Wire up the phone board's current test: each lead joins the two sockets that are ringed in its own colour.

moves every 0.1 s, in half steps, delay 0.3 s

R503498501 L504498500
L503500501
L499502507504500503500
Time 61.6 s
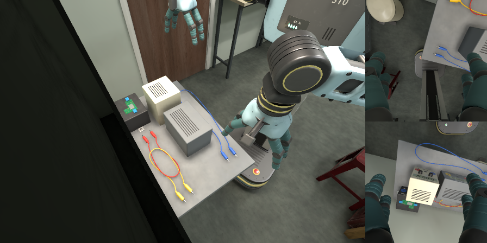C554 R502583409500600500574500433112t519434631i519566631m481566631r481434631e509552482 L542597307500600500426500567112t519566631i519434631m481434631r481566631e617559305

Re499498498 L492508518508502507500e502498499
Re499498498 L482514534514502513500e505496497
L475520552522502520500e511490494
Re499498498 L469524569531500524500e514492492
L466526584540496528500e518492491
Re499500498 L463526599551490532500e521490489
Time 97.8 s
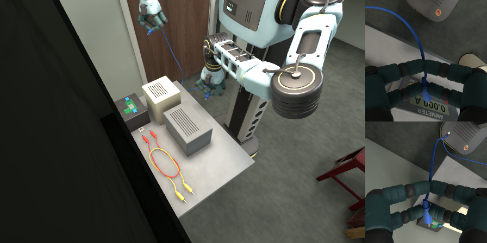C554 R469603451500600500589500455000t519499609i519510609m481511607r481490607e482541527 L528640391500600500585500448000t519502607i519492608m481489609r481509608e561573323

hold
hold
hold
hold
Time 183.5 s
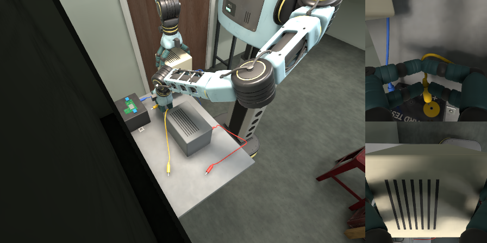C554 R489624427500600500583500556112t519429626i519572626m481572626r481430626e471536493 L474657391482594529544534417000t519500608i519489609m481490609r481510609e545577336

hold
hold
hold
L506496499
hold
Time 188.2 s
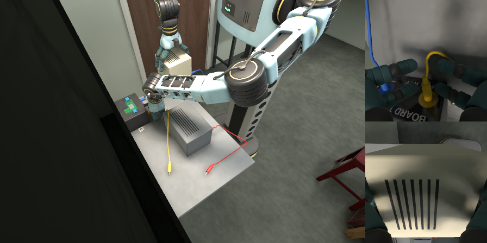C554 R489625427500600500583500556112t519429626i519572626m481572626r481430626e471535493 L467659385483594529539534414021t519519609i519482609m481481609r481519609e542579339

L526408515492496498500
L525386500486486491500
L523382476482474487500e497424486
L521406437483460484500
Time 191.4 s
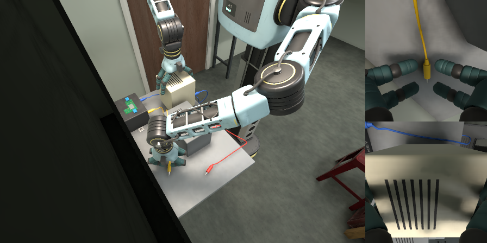C554 R491629396500600500584500554112t519429627i519572626m481572626r481430626e473542464 L484659323501600505600500492019t519518609i519483609m481483609r481518609e555572326

hold
R498486501
R495490498
R486496496
R482500492
R477502492
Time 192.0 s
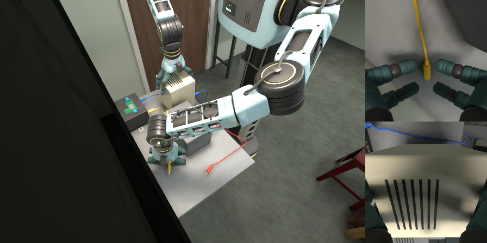C554 R491630396500600500584500554112t519429627i519572626m481572626r481430626e473542464 L484659323501600505600500492019t519518609i519483609m481483609r481518609e555572326

R477500492
R479498495
R478494498
R482494500
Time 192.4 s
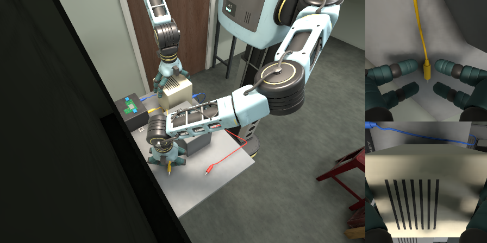C554 R488633394500600501584499554112t519429627i519572626m481572626r481430626e473544463 L484659323501600505600500492019t519518609i519483609m481483609r481518609e555572326

R485496501
R492498502
R496498502
R502496504
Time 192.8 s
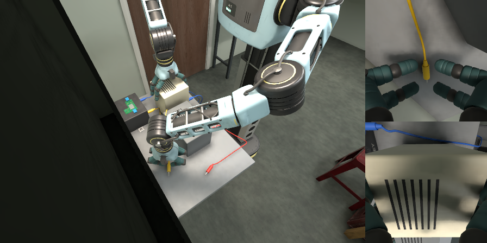C554 R484635394501600501584499554112t519429627i519572626m481572626r481430627e473546462 L484659323501600505600500492019t519518609i519483609m481483609r481518609e555572326

R502496504
hold
hold
R502494499
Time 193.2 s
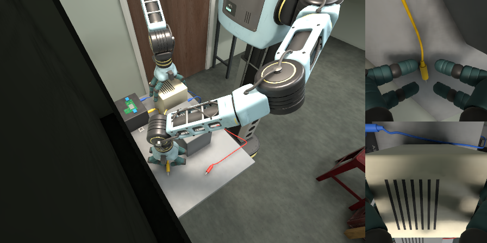C554 R483637394500600500584500554112t519429627i519572626m481572626r481430626e472548462 L484658324501600505600500492019t519518609i519483609m481483609r481518609e555572326

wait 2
R500506500t500509504i500485506m500485506r500515506
R499500503500500500500t500499500i500499500m500499500r500499500
Rt500498500i500502499m500502499r500498500
R499498503t500497500i500503499m500503499r500497500 L500500500502498499500
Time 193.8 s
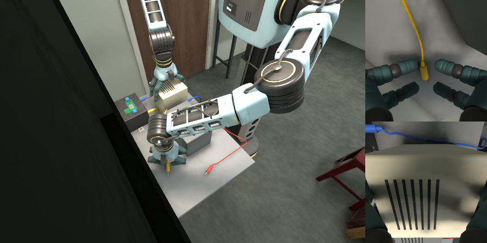C554 R483637394500600499584500554112t519429627i519572625m481572625r481430627e472548462 L484658324501600505600500492019t519518609i519483609m481483609r481518609e554572327

R499488503t500488493i500512494m500512494r500489493e502492499 L497506506504492500500
R501476502t500480486i500517490m500517490r500479486e504486498 L494514514507484501500
R501458502t500485490i500517488m500517488r500484490 L492526518507478501500
R502442504502498499500t500495497i500509493m500509493r500493496 L493534522509478500500
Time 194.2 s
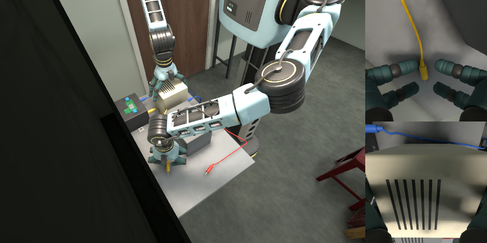C554 R483637394500600498584501555112t519426626i519578622m481578623r481426626e472548463 L485658324501600505600500493019t519518609i519483609m481483609r481518609e554572327

R500426500499486503500t500501500i500502498m500502498r500501500 L496536518507482501500
R497420495497472506500i500498501m500499501 L498536513503490501500
R492430486493454508500t500502501i500495504m500495504r500502501 L501530506
R491446480490442512500i500493505m500493505 L501524502
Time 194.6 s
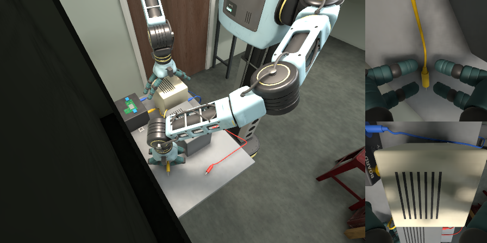C554 R483632394500600499584501555112t519409616i519596612m481595612r481409616e472544464 L483662325500600509600500502019t519518609i519483609m481483609r481518609e553575328

R489462474487434514500 L501516502
R490470473484432513500 L501512502
R492476477485440510500m500499501
R494482480488452507500
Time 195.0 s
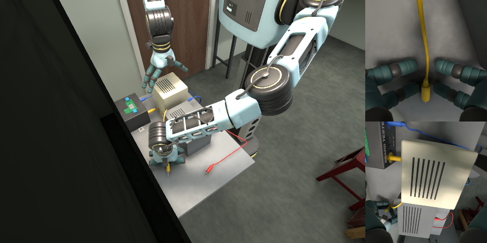C554 R482621392497600496571505570112t519414619i519590616m481591615r481414619e473540466 L483667327500599510600500506019t519518609i519483609m481483609r481518609e551578330

R495490487491468505500
hold
Lm500499502r500500502
hold
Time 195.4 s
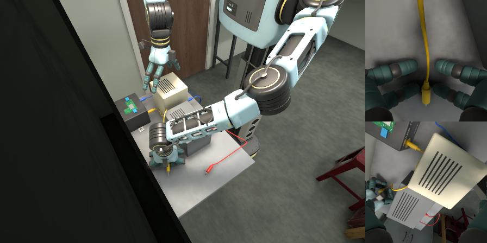C554 R480616388493599486544515589112t519414619i519587618m481588618r481414618e472540468 L483668327499600510600500506019t519518609i519483609m481483608r481517608e551579331

R501498502
Lm500498503r500501503
hold
Rt500502502i500498502m500497503r500502502
Rt500508506i500491506m500490507r500509506 Lr500502503
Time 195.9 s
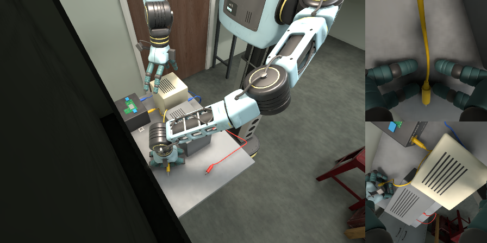C554 R480616387493598484537518591112t519414619i519587618m481588618r481414618e472540468 L483668327499600509600500507019t519518609i519483609m481483608r481517608e551579331

Rt500516511i500484511m500483511r500516511
Rt500517511i500482511m500481511r500518511
Rt500513507i500486508 Lm500497503
Ri500492504
Lr500503503
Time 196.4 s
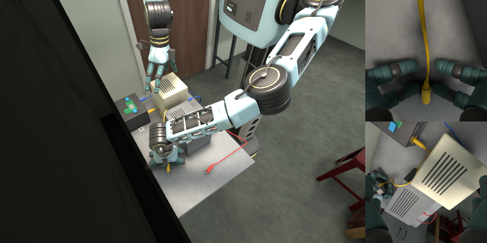C554 R480616387493598484537518591112t519424627i519577625m481577626r481423626e472540468 L483668327499600509600500507019t519518609i519483609m481483609r481516609e551579331

hold
Rt500506500i500493500m500493500r500507500 Lt500495500i500505500m500503502r500497502
Rt500512500i500487500m500487500r500513500 Lm500504501r500496501
L504508503t500495500i500505500m500505500r500495500
Rt500510499i500489499m500489499r500511499 Lt500495500i500505500m500505500r500495500
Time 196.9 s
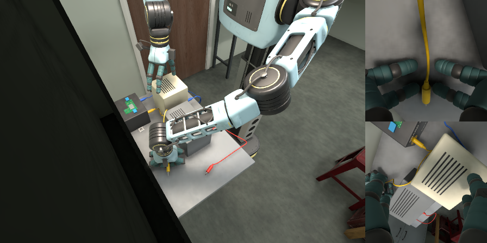C554 R480616387493598484537518591112t519435631i519566631m481566631r481433631e472540468 L483668327499600509600500507019t519517609i519483609m481484609r481517609e551579331

Rt500510500i500489500m500489500r500511500 Lt500495500i500505500m500499501r500501501
Rt500511496i500488496m500489497r500512496 L504506503t500495500i500505500
Rt500511489i500488489m500488490r500512490 Lt500495500i500505500
Rt500516483i500484484m500486485r500516484 Lt500495500i500505500
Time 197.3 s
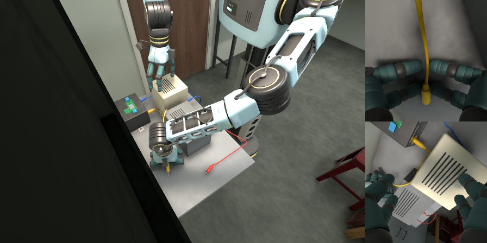C554 R480616387494598484537518591087t519449631i519552631m481552631r481448631e472540468 L482668327499600509600500506006t519511609i519489609m481488608r481512608e551579331

Rt500514484i500485484m500485483r500515484 Lt500495500i500505500
Rt500511489i500488488m500488487r500512488 Lt500499499i500502499
Rt500509494i500491492m500491491r500509492 Lt500492493i500512490m500510495r500490495
Rt500509497i500492495m500491495r500508495 Lt500486486i500520479m500518485r500482485
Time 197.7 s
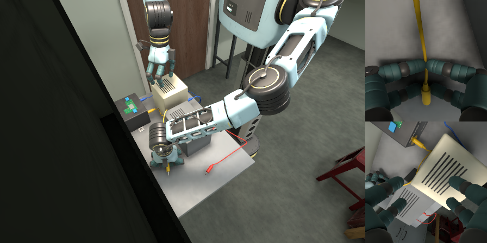C554 R480616387493598484537518591052t519466618i519535620m481536621r481465620e472540468 L482668327499600509600500506000t519506610i519492610m481487607r481512607e551579331

Rt500508498i500491497m500491497r500509497 Lt500483482i500524472m500522478r500478478
Rt500502497i500496497m500495497r500504497 Lt500485484i500522475m500521480r500479480
Rt500502500i500498500m500498500r500502500
Rt500504498i500494497m500494497r500506497 Lt500485486i500521477
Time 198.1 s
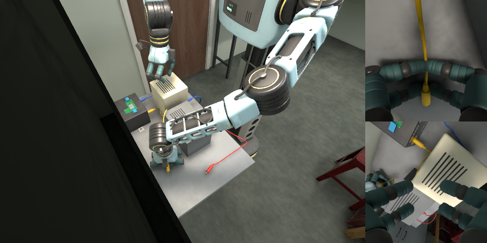C554 R480616387494598484537517591028t519479610i519523610m481524610r481476610e472540468 L482669327499600510600500506000t519504608i519495608m481489606r481510606e551579331

Rt500511494i500485490m500485490r500515490
Rt500501500i500499500m500498500r500502500
Rt500497503i500503503m500502503 Lt500485488i500518486m500520485r500480485
Rr500494505 Li500508502
Li500512490
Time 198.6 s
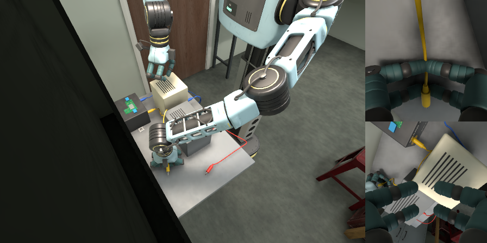C554 R480616387493598484537517591013t519485606i519514606m481515606r481485606e472540468 L482669327499600510600500506000t519504608i519495608m481490606r481510606e551579331

hold
Li500513488
Li500513489
Rm500501500 Lt500488487i500513489
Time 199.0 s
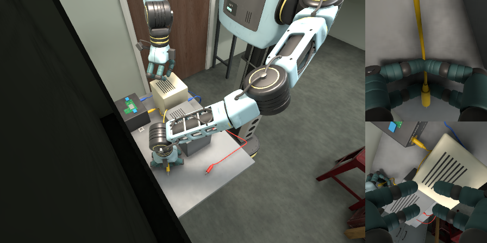C554 R480616387493598484537518591018t519483609i519517608m481516609r481483608e472540468 L483668327499600510600500506000t519503609i519493611m481489607r481510607e551579331

Li500513489
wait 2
L504492503
L504476503
L505444504500508500500
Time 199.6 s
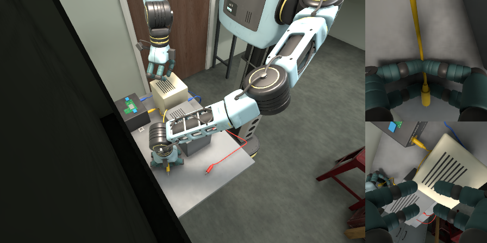C554 R480616387493598484537517591018t519482609i519517609m481517609r481483609e472540468 L483668327499600510600500507000t519501607i519491609m481490607r481509607e551579331

L507410505498514501500
L511382508496522502500
L516366512496530502500
L525366525497540504500e541430467
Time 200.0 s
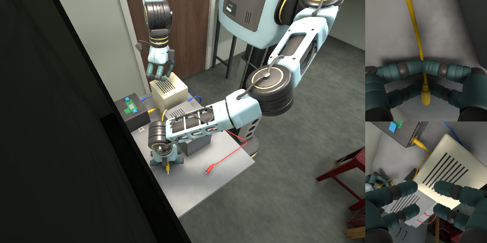C554 R479616386494598484537517591018t519482609i519517609m481517609r481483609e472540468 L483664327500600510600500505000t519501607i519491609m481489608r481510609e552577330

L537378544497550504500
L557410572499560503500
L572444596499568503500
L582472610501574502500
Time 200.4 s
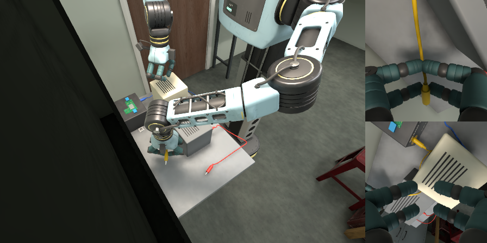C554 R480616386494598484537517591018t519482609i519517609m481517609r481483609e472540468 L485645329499600508599502488000t519501607i519491609m481490608r481510609e558568324

L586486615502574504500
L592492616504568503500e535492486
L595496615505558502500
L600500614506548503500
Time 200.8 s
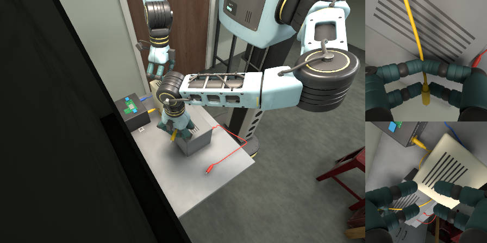C554 R480616386494598484537517591018t519482609i519517609m481517609r481483609e472540468 L495636342499600507589504455000t519501607i519491609m481490608r481510609e566561319

R504498498500498500500 L602502613506538503500
R514502479495488503500 L603504613507532505500
R528508451488474504500e507508467 L600510610510528506500
R546514416478456505500 L583528601513524511500
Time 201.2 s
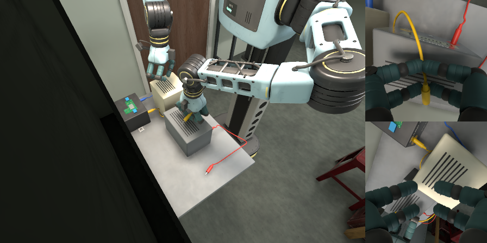C554 R480616386494598484537517591018t519482609i519517609m481517609r481483609e472540468 L509635360499600509571507430000t519501607i519491609m481490608r481510609e573560317

R560518388472442506500 L564550590517520518500
R568528377466436505500 L538572575521514527500
R568538382465438503500 L516584560526510531500
R561552397466446500500 L499588546527506533500
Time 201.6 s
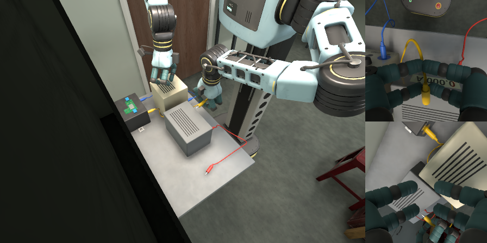C554 R484617378495597477523524594018t519482609i519517609m481517609r481483609e473541464 L523638376496599514560513421000t519501607i519491609m481490608r481510609e577562316

R553560417468454499500 L491586534525502534500
R541558437471466497500 L490574524521500530500
R531548456478476498500 L491558516515500524500
R520530473486486499500 L496536509508500516500e508516502
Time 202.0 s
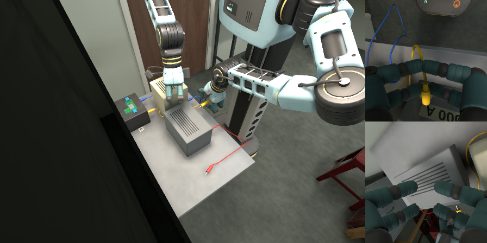C554 R494623360504592461493539592019t519482609i519517609m481517609r481483609e476550454 L525650385482595526552532421000t519501607i519491609m481490608r481510609e581570316

L498518505505500509500
R505506497496496500500 L499506503
R501500502
hold
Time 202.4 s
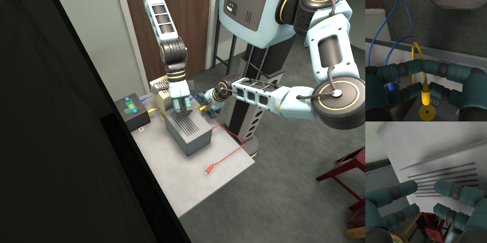C554 R499630352510587452481549585019t519482609i519517609m481517609r481483609e477558450 L524659388471589534547544424000t519501607i519491609m481490608r481510609e584576317

hold
hold
hold
L499500503
L498502501
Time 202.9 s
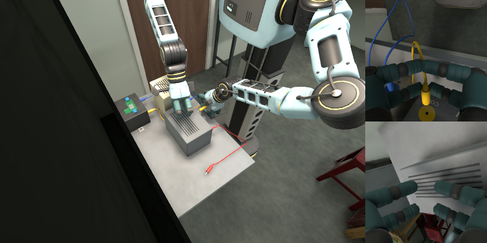C554 R499631352511587452481550585019t519482609i519517609m481517609r481483609e477559450 L524659388469589534547545424000t519501607i519491609m481490608r481510609e584576317

hold
R500500504 L498502501
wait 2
R502498504
hold
R502500504
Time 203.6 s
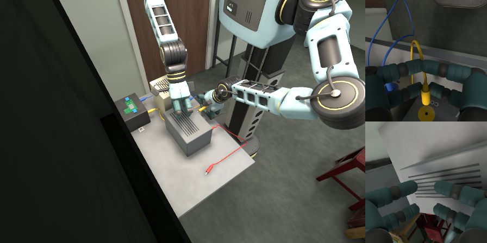C554 R499631352511587451481550585019t519482609i519517609m481517609r481483609e477559450 L523660387469589534547545424000t519501607i519491609m481490608r481510609e584576317

R502510504
R502520504
R502532504
R502538504
R502534504
R502530504
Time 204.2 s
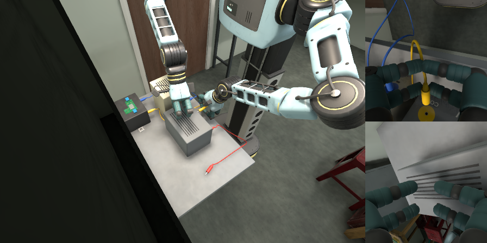C554 R499633352511587451481550585019t519482609i519517609m481517609r481483609e477560450 L523660387469589534547545424000t519501607i519491609m481490608r481510609e584576317

R501522502
R499518503
R500516504
R501516502m500501502
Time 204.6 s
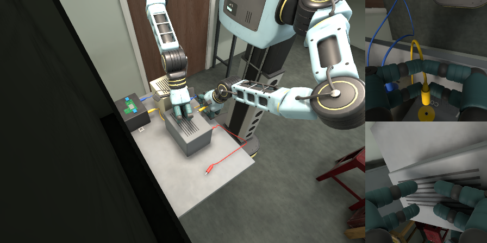C554 R499638352511587452481550585019t519482609i519517609m481517609r481483609e478563449 L523660387469589534547545424000t519501607i519491609m481490608r481510609e584576317

Ri500502503
Ri500503504m500503504
Ri500504504m500504504
Ri500505505m500505505
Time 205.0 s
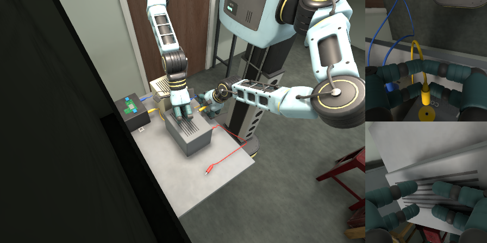C554 R499639352511587452480549585016t519482609i519515607m481515606r481483609e478564449 L523660388469589534547545424000t519501607i519491609m481490608r481510609e584576317

Ri500506505
Rm500506506
Ri500507505m500507506
Ri500508506 L494500497
Rm500508507 L487500493499498503500
Ri500509506m500509507 L478500489497498504500
L475500486497496504500
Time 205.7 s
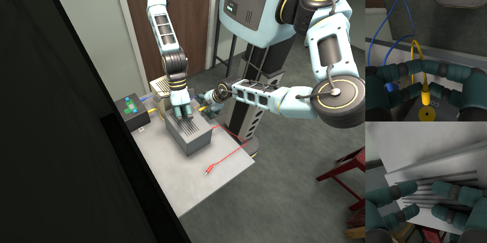C554 R499639352511587453480549585016t519482609i519515607m481515607r481483609e479564448 L523660388469589534547545424000t519501607i519491609m481490608r481510609e584576317

Ri500510506m500510507 L475502486497498504500
Ri500510507 L477500487
Rm500510508 L481500490
Ri500511507m500511508 L484500491
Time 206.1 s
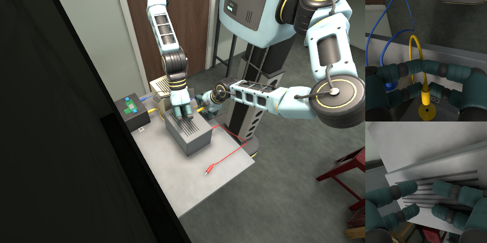C554 R499639352511587452480549585016t519482609i519515607m481515607r481483609e479564449 L520660386468589533547545424000t519501607i519491609m481490608r481510609e583576317

Ri500511507 L486500491
Ri500511507m500511508 L490500494
R501516502i500512507m500512508
hold
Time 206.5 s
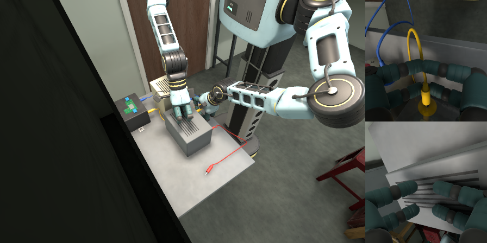C554 R499639352511587452480549585017t519482609i519516608m481516608r481483609e479564449 L517660384467589532547545424000t519501607i519491609m481490608r481510609e581576317

Ri500512507m500512508
Rm500513508
Ri500513507
hold
R501518502
Rm500514508 L494498497
R502520504i500514507 L490498494
R504520503 L485500492
Rm500515508 L481500490
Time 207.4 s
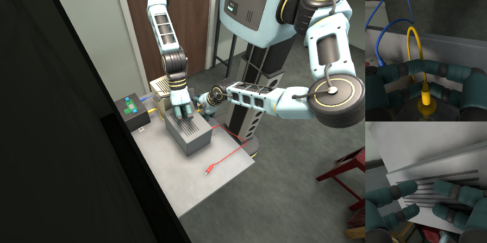C554 R499639352511587452480549585017t519482609i519516609m481516608r481483609e479564449 L517660384467588532547545424000t519501607i519491609m481490608r481510609e581576317

R505520504 L480500488
Ri500515507 L479498486
R507520505 L476498485
Rm500516509 L480498488
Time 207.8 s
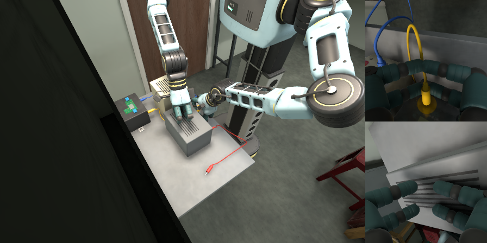C554 R499639352511587452480549585018t519482609i519516609m481516608r481483609e479564449 L515660383467588533547545424000t519501607i519491609m481490608r481510609e581575317

hold
hold
Ri500516508m500517509
hold
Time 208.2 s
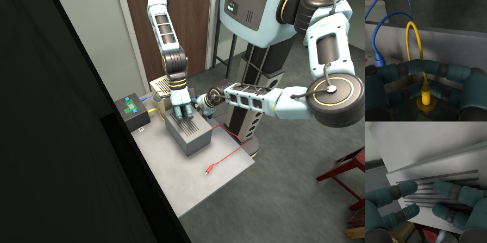C554 R499639352511587452480549585018t519482609i519516609m481516608r481483609e478564449 L514660382467588533547546424000t519501607i519491609m481490608r481510609e580575317

hold
Rm500518509 Li500512491
Ri500517508
R506518506 Lt500502498i500497500m500500499r500499497
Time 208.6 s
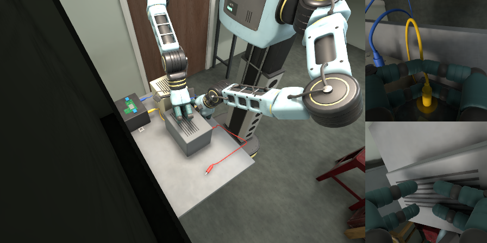C554 R499639352511587452480549585018t519482609i519516609m481516609r481483609e479564449 L513661382467589533547545424000t519501607i519491609m481494607r481506609e579575317

R502510504 L499490494t500519502i500491500m500485502r500515500
R501502502m500519508 L503490496t500522501i500490500m500483501r500516499
R501502502 Lt500522501m500484500r500515498
R499502503i500515506 L506498506t500507500i500498500m500495500r500505499
R498494505m500514506 Lt500497501i500501500m500502500r500498500
